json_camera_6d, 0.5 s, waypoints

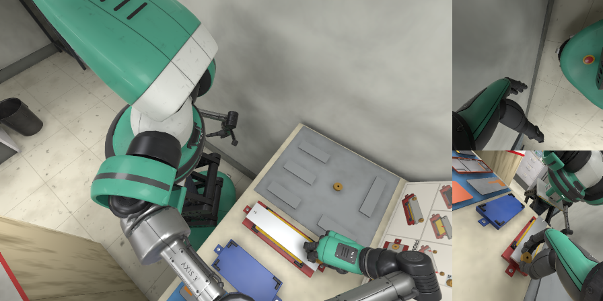R 246 288 574, 3 51 86, -87 -42 27, 18, tips 15 29 124, 24 60 125, 7 65 125, -10 43 56, -22 42 51. L -58 -79 1175, -77 25 59, -60 3 -80, 96, tips 15 12 123, 21 -106 124, 4 -106 125, -13 -107 122, -28 -104 102. Base. Camera 1574, -4 -51 -86
{"right": {"position": [0.246, 0.288, 0.574], "rotation": [-0.497, 0.754, -0.429, -0.867, -0.416, 0.273], "gripper": 0.018, "thumb": [0.015, 0.029, 0.124], "index": [0.024, 0.060, 0.125], "middle": [0.007, 0.065, 0.125], "ring": [-0.010, 0.043, 0.056], "little": [-0.022, 0.042, 0.051]}, "left": {"position": [-0.058, -0.079, 1.175], "rotation": [0.217, 0.969, -0.119, -0.597, 0.035, -0.802], "gripper": 0.096, "thumb": [0.015, 0.012, 0.123], "index": [0.021, -0.106, 0.124], "middle": [0.004, -0.106, 0.125], "ring": [-0.013, -0.107, 0.122], "little": [-0.028, -0.104, 0.102]}, "base": [0.000, 0.000, 0.000]}

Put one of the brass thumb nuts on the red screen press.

{"right": {"position": [0.246, 0.291, 0.579], "rotation": [-0.498, 0.754, -0.429, -0.867, -0.416, 0.275], "gripper": 0.004, "thumb": [0.017, 0.046, 0.119], "index": [0.023, 0.052, 0.122], "middle": [0.006, 0.056, 0.121], "ring": [-0.011, 0.044, 0.055], "little": [-0.021, 0.042, 0.051]}, "left": {"position": [-0.058, -0.079, 1.175], "rotation": [0.217, 0.969, -0.119, -0.597, 0.035, -0.802], "gripper": 0.096, "thumb": [0.015, 0.012, 0.123], "index": [0.021, -0.106, 0.124], "middle": [0.004, -0.106, 0.125], "ring": [-0.013, -0.107, 0.122], "little": [-0.028, -0.104, 0.102]}, "base": [0.000, 0.000, 0.000]}
